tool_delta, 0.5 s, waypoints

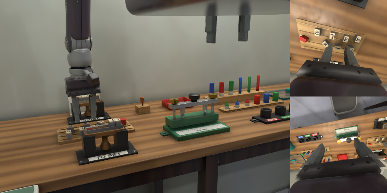R 222 28 718, 0 100 0, -93 0 -36, 94. L -192 251 755, 0 100 1, -92 0 -39, 39. Base. Camera 309, -1 25 97, 100 3 0

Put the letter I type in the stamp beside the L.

R500500500500500500500 L500497524500500500491 B500500500
